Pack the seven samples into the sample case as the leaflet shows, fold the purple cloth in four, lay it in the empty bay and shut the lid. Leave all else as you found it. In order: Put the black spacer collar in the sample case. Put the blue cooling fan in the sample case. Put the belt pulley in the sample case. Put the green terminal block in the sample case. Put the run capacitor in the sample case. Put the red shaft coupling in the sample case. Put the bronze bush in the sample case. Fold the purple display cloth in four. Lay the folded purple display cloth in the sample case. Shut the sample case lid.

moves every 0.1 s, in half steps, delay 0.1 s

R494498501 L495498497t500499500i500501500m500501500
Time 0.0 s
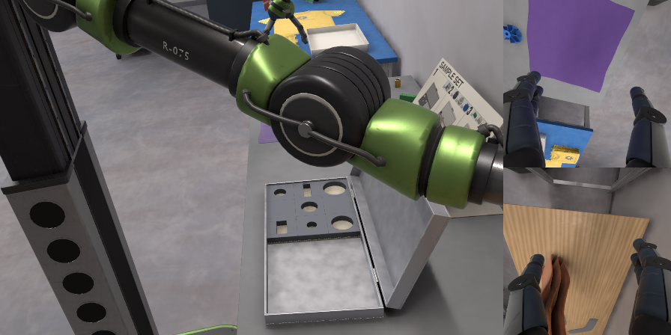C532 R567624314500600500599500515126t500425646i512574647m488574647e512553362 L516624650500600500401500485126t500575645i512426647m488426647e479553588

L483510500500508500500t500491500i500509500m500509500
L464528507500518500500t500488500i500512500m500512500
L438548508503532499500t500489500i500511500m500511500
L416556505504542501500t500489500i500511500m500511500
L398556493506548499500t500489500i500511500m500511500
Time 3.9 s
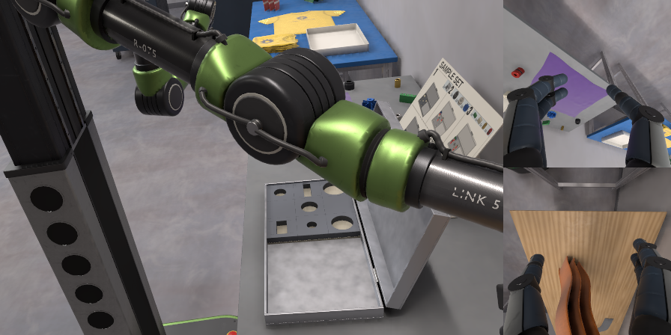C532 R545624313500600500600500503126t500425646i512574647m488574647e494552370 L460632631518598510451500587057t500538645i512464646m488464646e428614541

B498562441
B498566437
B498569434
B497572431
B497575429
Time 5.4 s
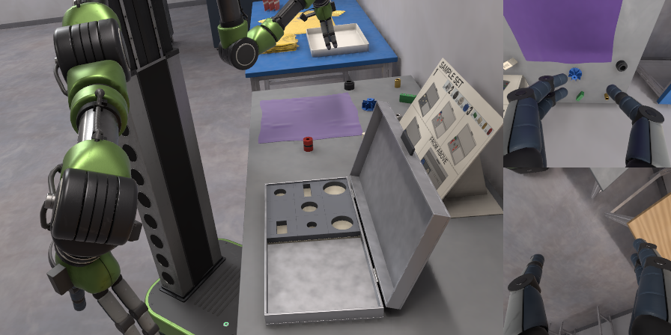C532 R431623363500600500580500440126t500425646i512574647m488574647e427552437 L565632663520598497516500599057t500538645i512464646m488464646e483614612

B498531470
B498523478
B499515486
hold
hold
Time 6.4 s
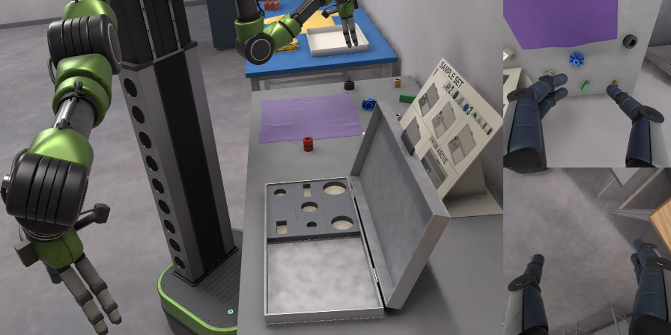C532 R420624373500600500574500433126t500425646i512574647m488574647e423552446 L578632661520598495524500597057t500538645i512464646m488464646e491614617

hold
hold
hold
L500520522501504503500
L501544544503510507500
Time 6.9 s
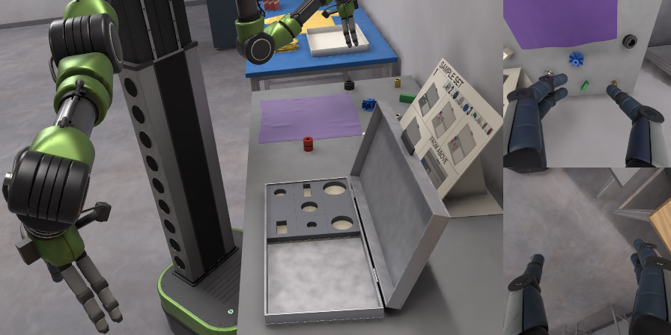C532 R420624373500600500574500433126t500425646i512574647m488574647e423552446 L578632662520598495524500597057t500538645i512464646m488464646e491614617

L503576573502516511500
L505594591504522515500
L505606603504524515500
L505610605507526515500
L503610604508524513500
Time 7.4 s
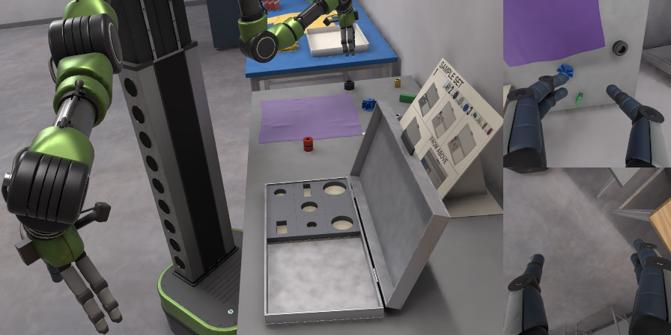C532 R420624373500600500574500433126t500425646i512574647m488574647e423552446 L579649677510599495537501593057t500538645i512464646m488464646e496613621

L504608600510524514500
L503602587509520511500
L502594567506516509500
L500576542504510505500
L500556524503506502500
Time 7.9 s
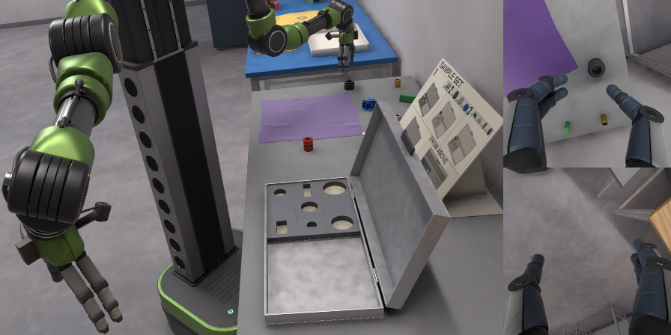C532 R420624373500600500574500433126t500425646i512574647m488574647e423552446 L580671695501600499551501586057t500538645i512464646m488464646e503612628

L498534511
hold
L499504502
hold
hold
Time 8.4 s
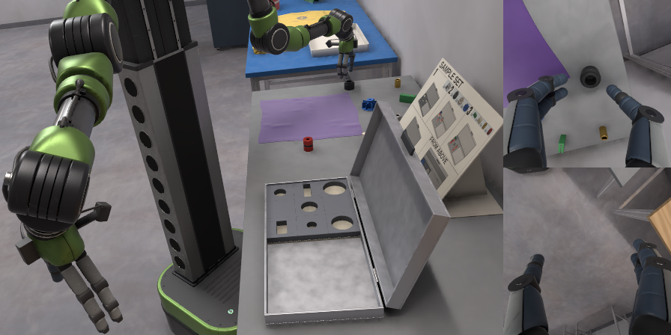C532 R420624373500600500574500433126t500425646i512574647m488574647e423552446 L579676697500600500552500585057t500538645i512464646m488464646e503611629

hold
L505520503
L510540507
L512552508
L510552507t500497500i500503500m500503500
L507544505t500493499i500505500m500505500
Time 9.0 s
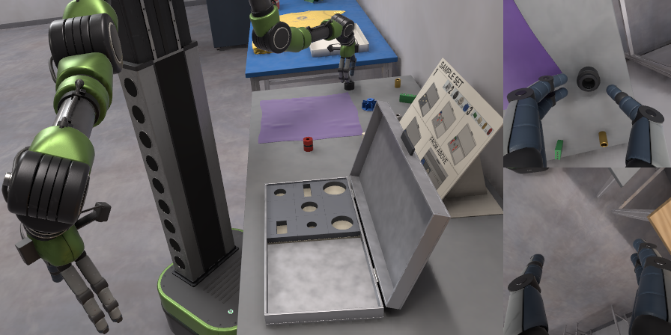C532 R420624373500600500574500433126t500425646i512574647m488574647e423552446 L581683698500600500552500585057t500537645i512464646m488464646e506611631

L502534504t500497500i500503500m500503500
L499522502t500492498i500506499m500506499
Lt500502500i500499500m500499500
hold
Lt500498501i500503501m500503501
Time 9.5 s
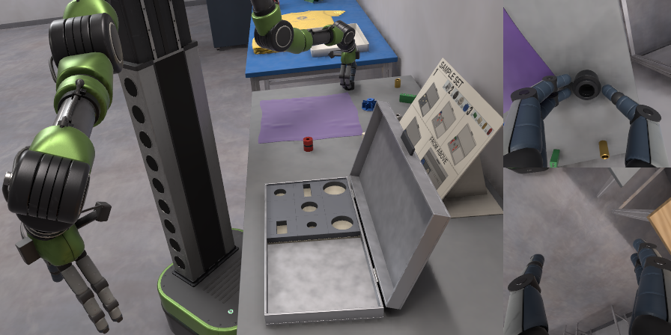C532 R420624373500600500574500433126t500425646i512574647m488574647e423552446 L582688698500600500552500585047t500532645i512468646m488468646e507610632

Lt500494501i500509501m500509501
Lt500498500i500502500m500502500
Lt500488497i500509498m500509498
Lt500495500i500505500m500505500
Lt500499501
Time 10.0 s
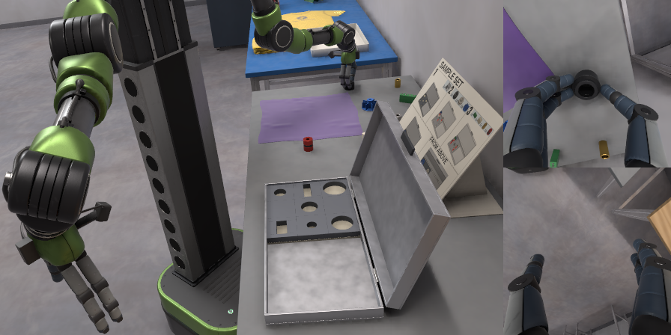C532 R420624373500600500574500433126t500425646i512574647m488574647e423552446 L582688698500600500552500585036t500526645i512473646m488474646e507610632

Lt500492498i500508498m500507498
Lt500480493i500515495m500515495
Lt500473489i500519493m500518493
Lt500476490i500518494m500517494
Lt500475490i500520493m500519493
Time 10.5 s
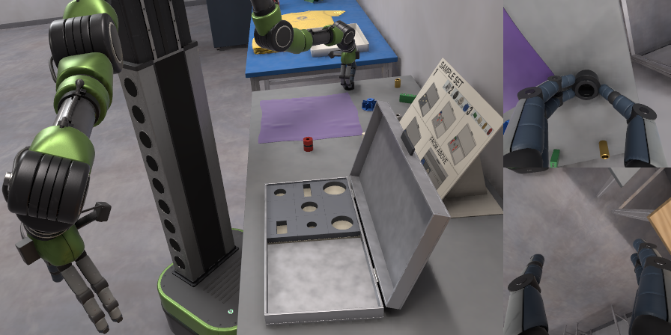C532 R420624373500600500574500433126t500425646i512574647m488574647e423552446 L582688698500600500552500585033t500525644i512475646m488475646e507610632

Li500521493m500520494
Lt500475490i500523492m500521493
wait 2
L498470489
L494442469500502500500
L487426428501504503500
L479434386502506504500
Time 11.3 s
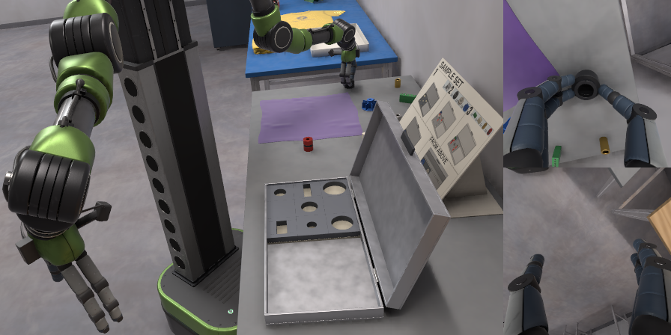C532 R420624374500600500574500433126t500425646i512574647m488574647e423552446 L581683695500600500553500585033t500525644i512475646m488475646e503612628

L473456355501506506500
L471476341501506506500
L470494336501506506500
L468504335501508506500
L467510336499508504500
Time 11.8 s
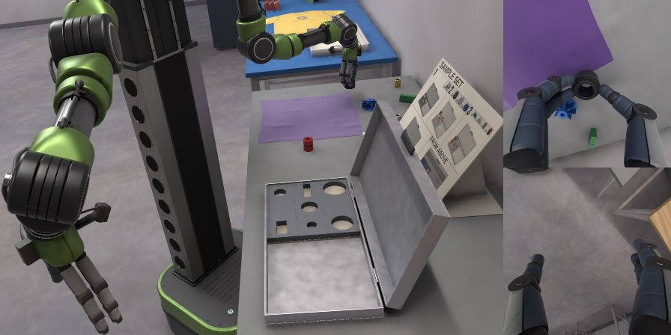C532 R420624373500600500574500433126t500425646i512574647m488574647e423552446 L576675665497600503556500583033t500525644i512475646m488475646e487614616

L464510337499508504500
L461510337499508504500
L459508338499508504500
L453506339498510503500
L450504339496510502500
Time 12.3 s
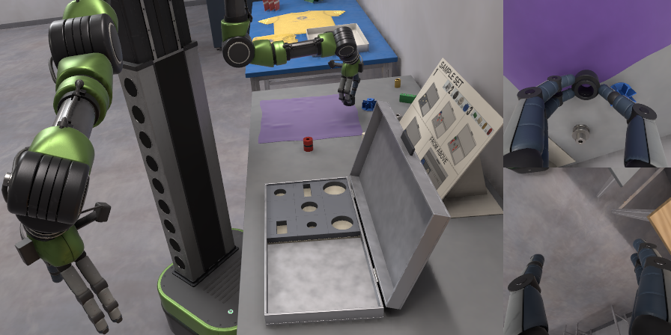C532 R420624373500600500574500433126t500425646i512574647m488574647e423552446 L568677630494600504561500579033t500525644i512475646m488475646e474613617

L446502342496510502500
L444502342496510502500
L440500344495510504500
L437498345494510501500
L434496345494510501500
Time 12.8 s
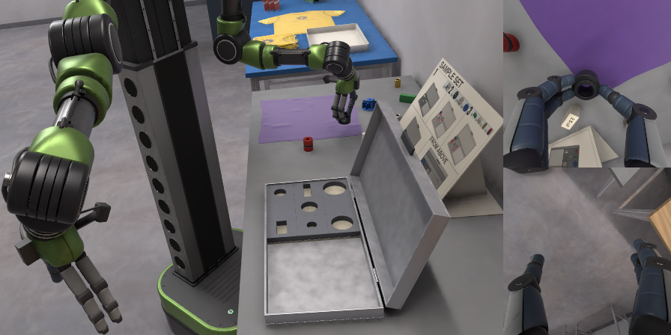C532 R420624373500600500574500433126t500425646i512574647m488574647e423552446 L557677597494600503567502575033t500525644i512475646m488475646e474612624

L434494345494512501500
L434490345494512501500
L434488345494514501500
L433484344494514501500
L431484346497516501500
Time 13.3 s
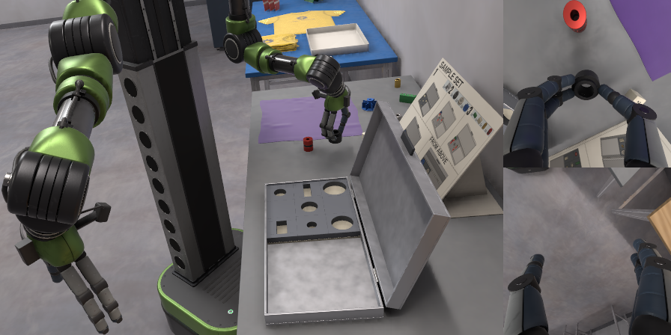C532 R420624373500600500574500433126t500425646i512574647m488574647e423552446 L545675568495600502572502569033t500525644i512475646m488475646e482613623

L431480346497516501500
L433480347496516499500
L433478347496516499500
L431478346496518499500
L431482346497518498500
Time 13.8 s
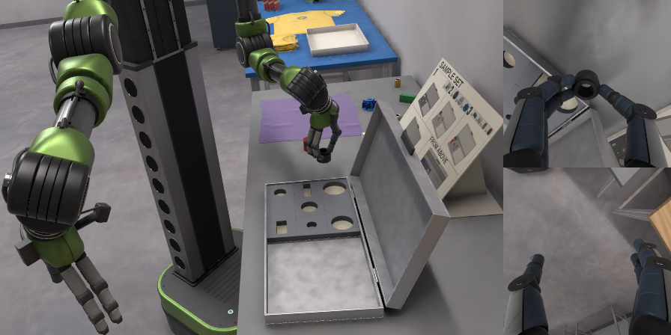C532 R420624373500600500574500433126t500425646i512574647m488574647e423552446 L532672536496600501579503561033t500525644i512475646m488475646e491613606

L432488349497518498500
L438504360497516498500
L446520380496514499500
L463534416497510501500
L476540450497506501500
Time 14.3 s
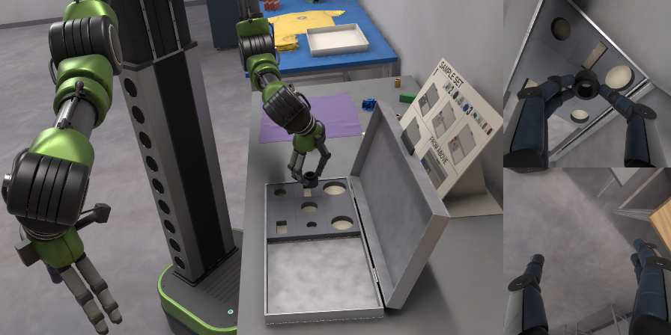C532 R420624373500600500574500433126t500425646i512574647m488574647e423552446 L517672503498600500587502550033t500525644i512475646m488475646e492606578

L489530480
L496516495
hold
hold
hold
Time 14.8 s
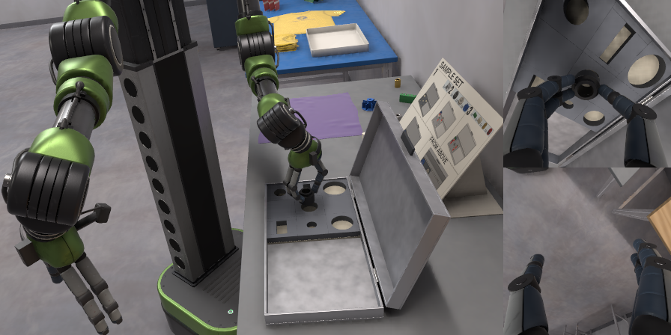C532 R420624373500600500574500433126t500425646i512574647m488574647e423553446 L516677498498600499588502548033t500525644i512475646m488475646e492604575

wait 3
L501496503
hold
hold
Lt500476491m500522493
hold
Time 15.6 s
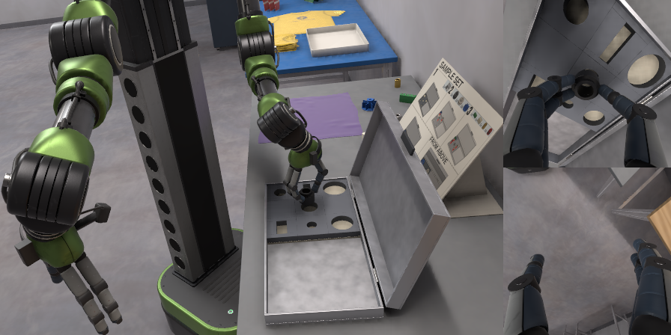C532 R420624373500600500574500433126t500425646i512574647m488574647e423552446 L516677498498600499588502548033t500525644i512475646m488475646e492604575

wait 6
L502500501
L503504499
L506508499
L506510499499500502500
L506510499
L504510498
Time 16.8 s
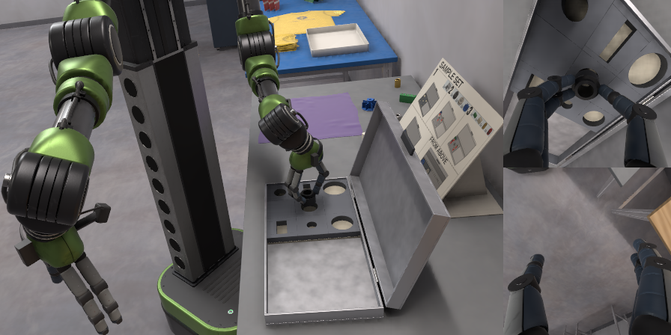C532 R420624373500600500574500433126t500425646i512574647m488574647e423552446 L516678497498600499588503548033t500525644i512475646m488475646e493604574

L503512499
L502514501
L501514503
L501512503
L499512504
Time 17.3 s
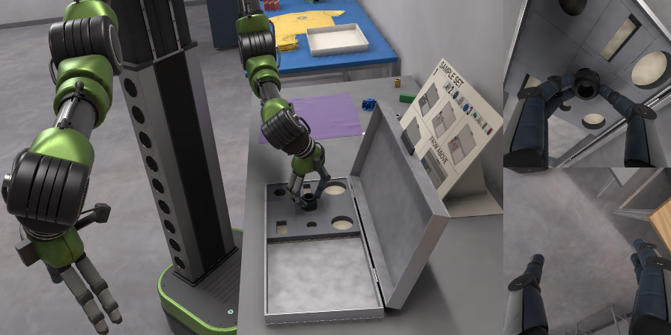C532 R420624373500600500574500433126t500425646i512574647m488574647e423552446 L517681497497600498588503548033t500525644i512475646m488475646e493603573

L499512504
L499514504
L501514503
L499510502
L501508503
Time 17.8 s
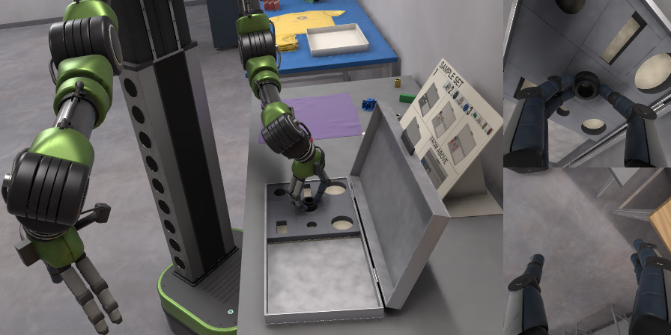C532 R420624373500600500574500433126t500425646i512574647m488574647e423552446 L517684497497600498588503548033t500525644i512475646m488475646e493602572

L501498503
hold
Lt500477492
hold
hold
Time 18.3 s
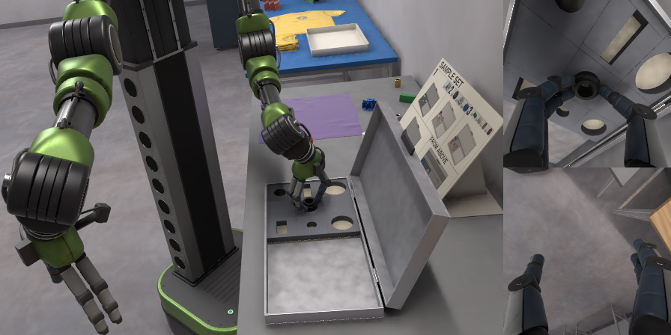C532 R420624373500600500574500433126t500425646i512574647m488574647e423552446 L517684497497600499588503548033t500525644i512475646m488475646e493602572

hold
Lt500484495i500515495m500514495
Lt500496499i500504499m500503499
Lt500501500i500499500m500499500
Lt500502500i500498500m500498500
Lt500503500i500497500m500497500
Lt500504500i500496500m500496500
Lt500504500
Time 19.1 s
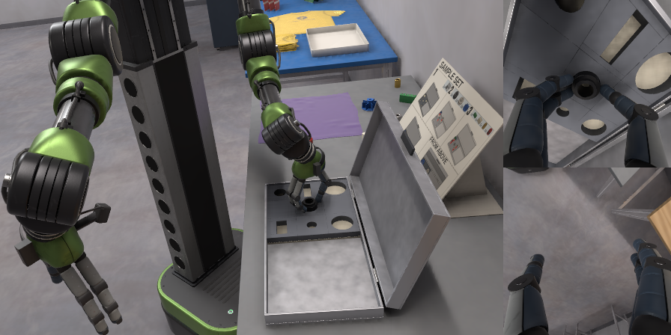C532 R420624373500600500574500433126t500425646i512574647m488574647e423552446 L517684497497600498588503548040t500528644i512471647m488472647e493602572

Lt500504500
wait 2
L498490503
L499466502
L499440502t500506501i500494500m500494500
L501420503t500505501
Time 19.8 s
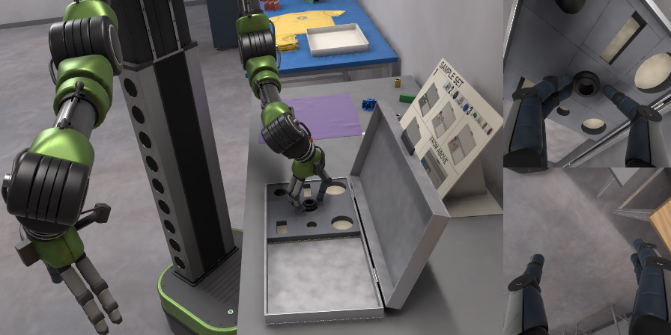C532 R420624373500600500574500433126t500425646i512574647m488574647e423552446 L517681497497600498588503548046t500532644i512469647m488469647e493603573

L499418504t500505501m500494500
L501430503m500497500
L501452503
L501474503
hold
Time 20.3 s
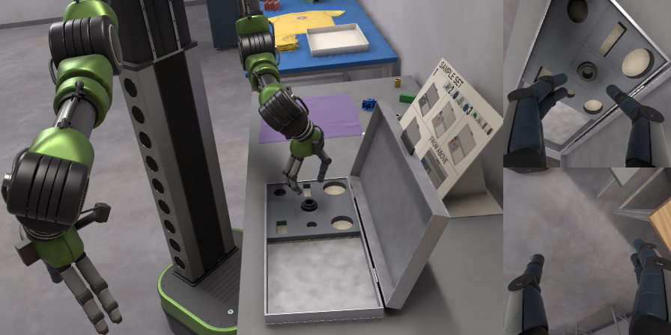C532 R420624373500600500574500433126t500425646i512574647m488574647e423552446 L517667497497600498588503548057t500538645i512463647m488463647e493604575

hold
hold
hold
B499504499
B498510496
B497513495
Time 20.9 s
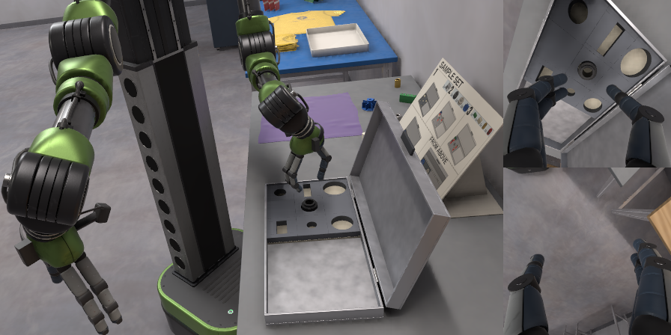C532 R420624373500600501574500433126t500425646i512574647m488574647e424553448 L517667497497600499588503548057t500538645i512463647m488463647e493604577

hold
hold
hold
hold
hold
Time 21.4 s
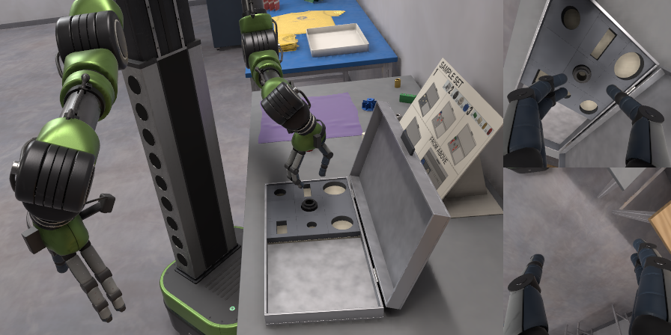C532 R420624377500600500574500433126t500425646i512574647m488574647e424552450 L518667500497600498588503547057t500538645i512463647m488463647e494604578

hold
hold
hold
hold
hold
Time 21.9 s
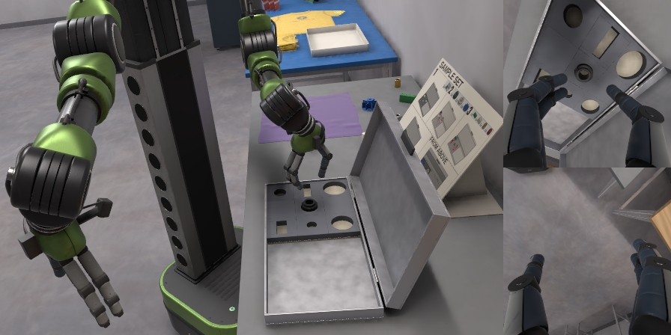C532 R420624376500600500574500433126t500425646i512574647m488574647e424553450 L518667500497600498588503547057t500538645i512463647m488463647e494604578

hold
hold
hold
L519498540500498500500
L537500577
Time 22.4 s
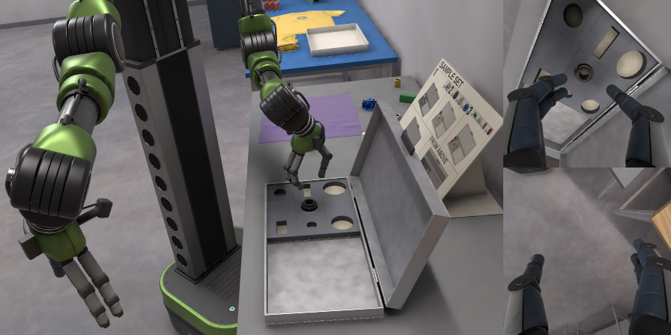C532 R420624376500600500574500432126t500425646i512574647m488574647e424552450 L518667499497600499588503547057t500538645i512463647m488463647e494604578

L558502617500496500500
L568502637500494500500
L574502650501494498500
L574502653501494498500
L574504653501494498500
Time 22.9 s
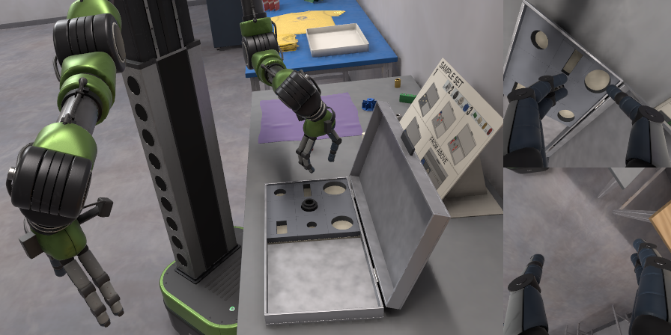C532 R420624377500600500574500433126t500425646i512574647m488574647e424552450 L530667524497600498586503550057t500538645i512463647m488463647e494612603

L575504652501494498500
L577504653501494498500
L577502653501494498500
L576502654502494497500
L576502654502494497500
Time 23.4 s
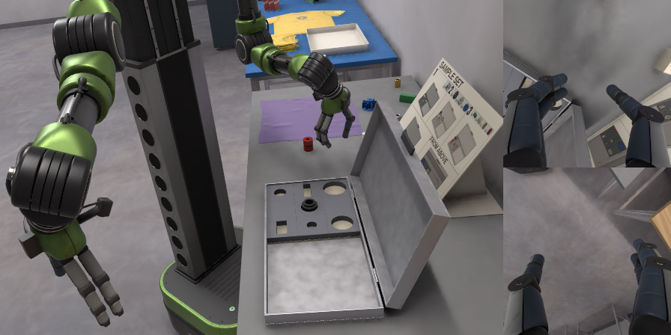C532 R420624377500600500574500433126t500425646i512574647m488574647e424552450 L546668556497600498584503554057t500538645i512463647m488463647e487614623

L576504654502494497500
L577504653502494497500
L577504653502494497500
L577502653502494497500
L576502654502494497500
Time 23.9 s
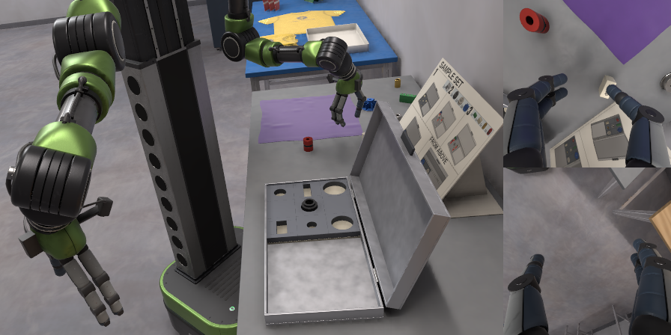C532 R420624377500600500574500433126t500425646i512574647m488574647e424552449 L560668584498600499582502557057t500538645i512463647m488463647e479613627

L576504654501494498500
L579504654502494497500
L579504654502494497500
L579506654502494497500
L577508653502494497500
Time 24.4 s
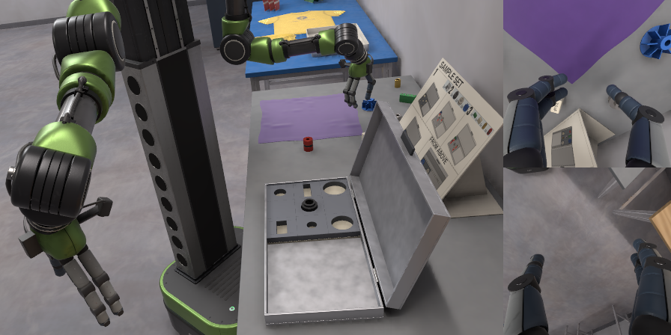C532 R420624377500600500574500433126t500425646i512574647m488574647e424552449 L578669619499600499579502561057t500538645i512463647m488463647e480613620

L570516641502494497500
L561522622
L545530589501496498500
L531534558
L516526530
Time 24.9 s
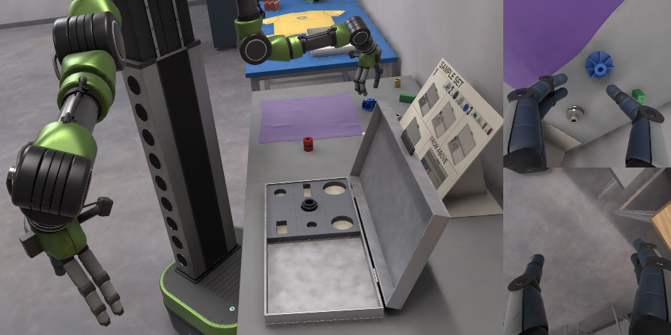C532 R420624377500600500574500433126t500425646i512574647m488574647e424552449 L589673643500600499577501564057t500538645i512463647m488463647e491614619

hold
hold
hold
hold
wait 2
L501502503
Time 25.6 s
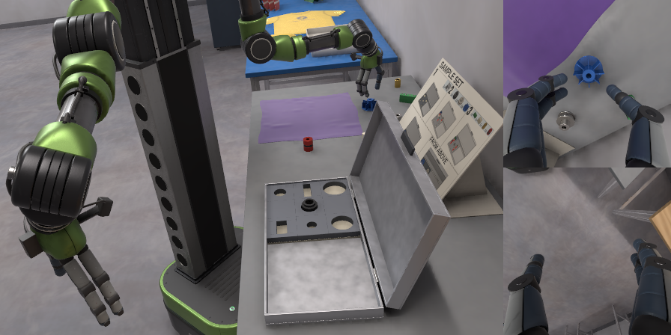C532 R420624377500600500574500433126t500425646i512574647m488574647e424552449 L591676646500600500577500564057t500538645i512463647m488463647e493614619

hold
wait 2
L501520503
L501538503502500501500
L501550503
L502548501t500497500i500503500m500503500
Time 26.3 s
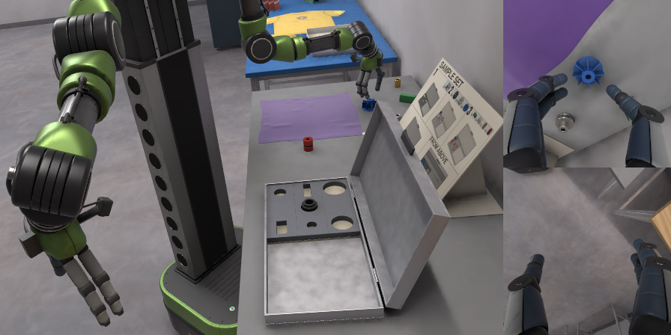C532 R420624377500600500574500433126t500425646i512574647m488574647e424552449 L591680646500600500577500564057t500538645i512463647m488463647e494614620

L501540503t500494499i500505499m500504499
L501532503t500498500i500503500m500502500
L501520503t500492499i500506499m500506499
Lt500501500i500499500m500500501
hold
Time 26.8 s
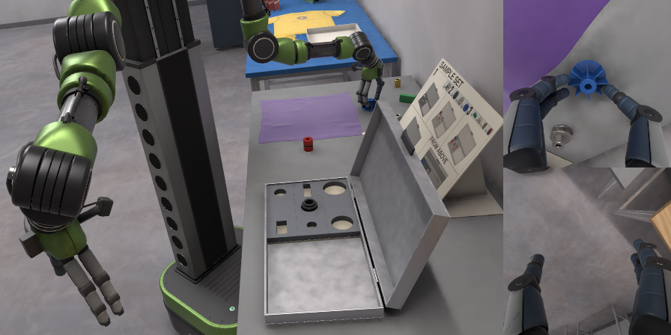C532 R420624377500600500574500433126t500425646i512574647m488574647e424552449 L592687646500600500577500564047t500532645i512468646m488468646e496613620

Lt500497501i500503501m500503501
Lt500489501i500511501m500512500
hold
Lt500488500i500512500m500513500
Lt500496499i500504499m500504499
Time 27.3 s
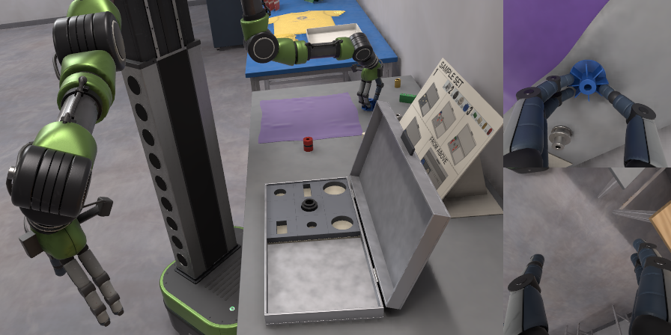C532 R420624377500600500574500433126t500425646i512574647m488574647e424552449 L592687646500600500577500564030t500524646i512476647m488477647e496613620

Lt500487495i500509497m500510497
Lt500479490i500515494m500516493
Lt500476488i500518493m500519492
Lt500477490i500518493m500521492
Lt500479491m500521492
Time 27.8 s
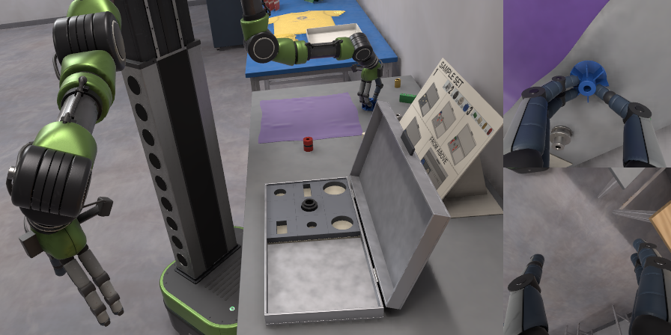C532 R420624377500600500574500433126t500425646i512574647m488574647e424552449 L592687646500600500577500564020t500517643i512481646m488479646e496613620

Lt500482493i500516495m500520493
Lt500486495i500513496m500517494
hold
Lt500485494
hold
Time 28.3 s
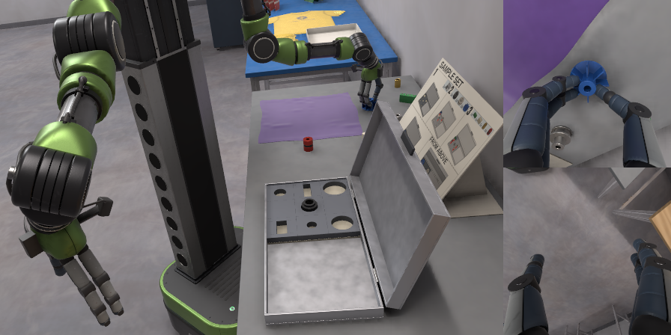C532 R420624377500600500574500433126t500425646i512574647m488574647e424552449 L592687646500600500577500564021t500518644i512481646m488480646e496613620

L497484498
L494454488500504500500
L483430461500510500500
L469422425500520500500
L452434389499530502500t500483493i500514495m500518493
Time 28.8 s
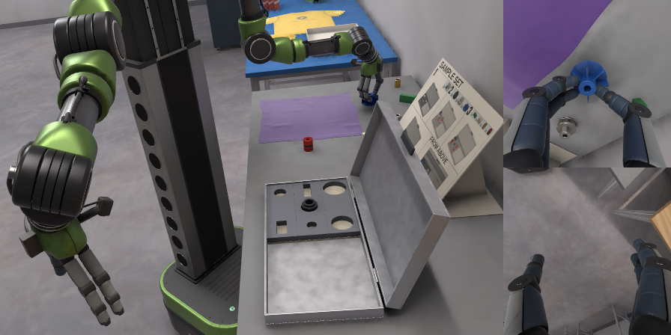C532 R420624377500600500574500433126t500425646i512574647m488574647e424552449 L590678641500600501580500560021t500518644i512481646m488480646e491614619

L443456368501536503500t500480492i500516494m500520493
L438476358501540503500t500478490i500518493m500522491
L433490354501540503500t500477489i500519492m500523490
L430496355499542502500m500523491
L423498357499544502500
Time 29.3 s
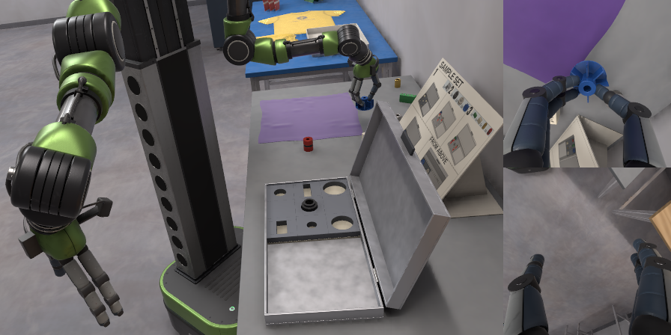C532 R420624377500600500574500433126t500425646i512574647m488574647e424552449 L577672612499600503593500536020t500518644i512482646m488480646e477613621

L420498360500546500500
L414496361500548500500
L410494363500548500500
L408492366497550501500
L405490369497550501500
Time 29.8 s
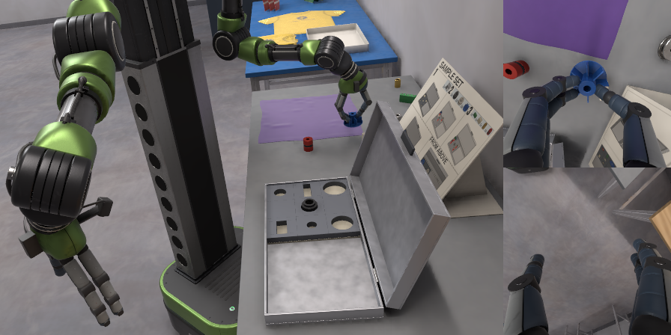C532 R420624377500600500574500433126t500425646i512574647m488574647e424552449 L560670582501600504600499503020t500518644i512482646m488480646e473611632

L405490369497552501500
L409490364497552501500
L416490362497552501500
L426490354498550503500
L438490350498550506500
